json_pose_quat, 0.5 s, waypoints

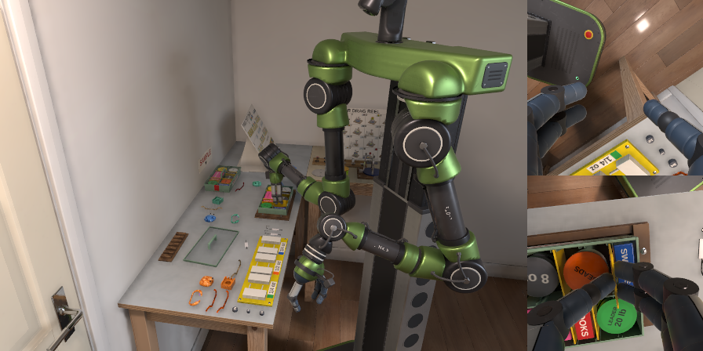R 137 -493 68, -6 15 -99, 52 85 10, 0, tips 0 -8 144, 12 6 146, -12 6 146. L 302 140 98, 0 0 -100, 97 25 0, 52, tips 0 35 145, 12 -34 147, -12 -34 147. Base. Camera 700 914 893, -30 -86 -42, -94 33 -1
{"right": {"position": [0.137, -0.493, 0.068], "rotation": [0.049, -0.268, -0.960, -0.065], "gripper": 0.000, "thumb": [0.000, -0.008, 0.144], "index": [0.012, 0.006, 0.146], "middle": [-0.012, 0.006, 0.146]}, "left": {"position": [0.302, 0.140, 0.098], "rotation": [0.001, 0.612, 0.791, 0.000], "gripper": 0.052, "thumb": [0.000, 0.035, 0.145], "index": [0.012, -0.034, 0.147], "middle": [-0.012, -0.034, 0.147]}, "base": [0.000, 0.000, 0.000]}

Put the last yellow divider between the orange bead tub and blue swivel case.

{"right": {"position": [0.133, -0.491, 0.058], "rotation": [-0.011, -0.266, -0.963, -0.050], "thumb": [0.000, 0.003, 0.140], "index": [0.012, -0.003, 0.142], "middle": [-0.012, -0.003, 0.142]}, "left": {"position": [0.302, 0.140, 0.097], "gripper": 0.053, "thumb": [0.000, 0.036, 0.145]}}
